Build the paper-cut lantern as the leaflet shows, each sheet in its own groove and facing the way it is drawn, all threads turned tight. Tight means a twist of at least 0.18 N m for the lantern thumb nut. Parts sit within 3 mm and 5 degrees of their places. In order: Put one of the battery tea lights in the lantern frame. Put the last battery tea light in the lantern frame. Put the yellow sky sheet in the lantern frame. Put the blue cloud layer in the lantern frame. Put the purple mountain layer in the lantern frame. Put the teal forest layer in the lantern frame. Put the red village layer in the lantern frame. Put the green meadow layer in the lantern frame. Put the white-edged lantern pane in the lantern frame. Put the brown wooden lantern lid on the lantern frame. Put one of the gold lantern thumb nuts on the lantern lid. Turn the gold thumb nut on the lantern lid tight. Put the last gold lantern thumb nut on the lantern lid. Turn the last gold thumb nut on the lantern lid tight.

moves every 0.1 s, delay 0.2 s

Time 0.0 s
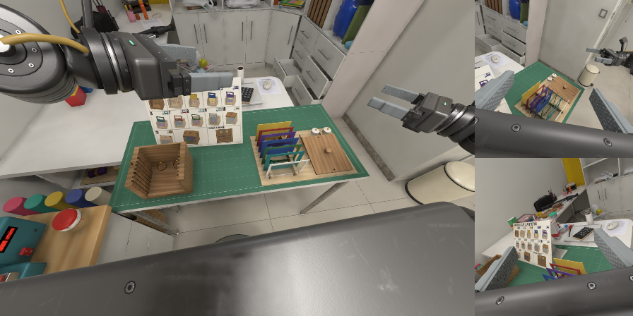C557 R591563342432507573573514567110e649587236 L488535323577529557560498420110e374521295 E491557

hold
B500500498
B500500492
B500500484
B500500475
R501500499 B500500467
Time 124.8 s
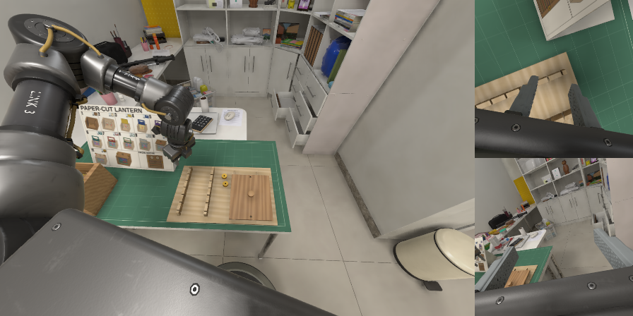C550 R631565286473507596596514526110e634589165 L444627356476594524560495580045e412527343 E518549

L558513479502504500500e578498504
L558512479502505500500e576501499
L557512479502504500500e569508496
L557512480501504499500e564513492
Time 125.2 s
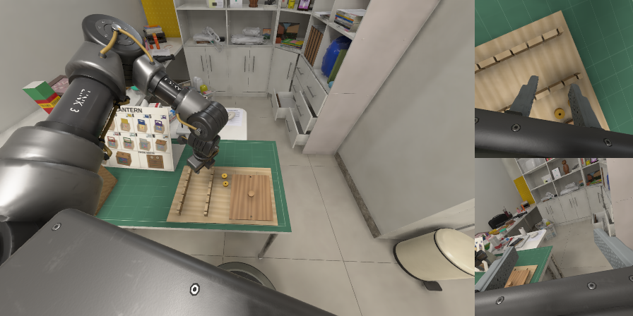C550 R631565286473508596596514526110e634589165 L466631349477594527564494577045e440527348 E518549

L557513480501504500500e564513488
L558512479502505500500e566507481
L558512479502505500500e566504475
L558512479502504500500e560505473
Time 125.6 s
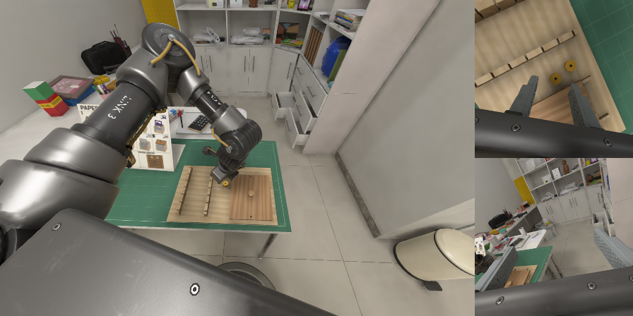C550 R631565286473508596596514526110e634589165 L487636341479593530568492573045e465531345 E518549

L554511481502504499500e551510474
L536508487
L516503494
hold
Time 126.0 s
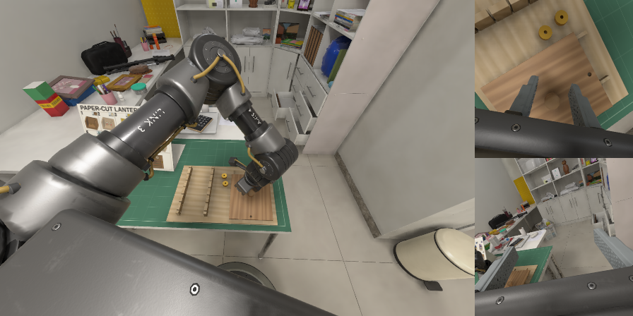C550 R631565286473507596596515526110e634589165 L509640334480592533572491569045e488533336 E518549

hold
hold
hold
hold
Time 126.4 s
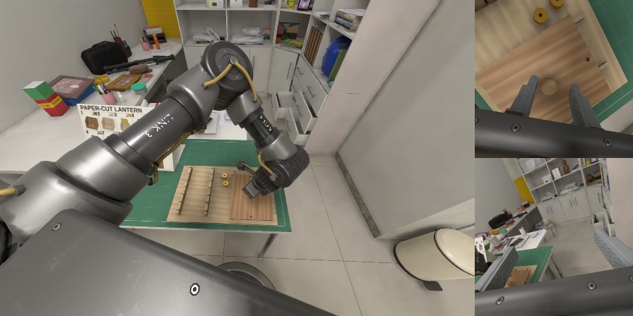C550 R631565286473508596596514526110e634589165 L513641332481592534573490568045e492535333 E518549

L500500501
hold
hold
hold
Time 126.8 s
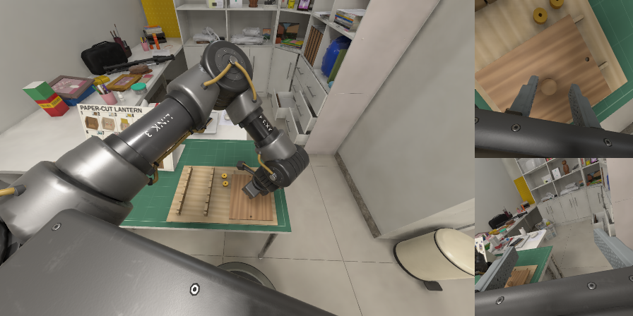C550 R631565286473507596596514526110e634589165 L513641332481592534573490568045e491535334 E518549

L500511500500500501500
L500522499499500502500
L500531498
L501529499499500502500
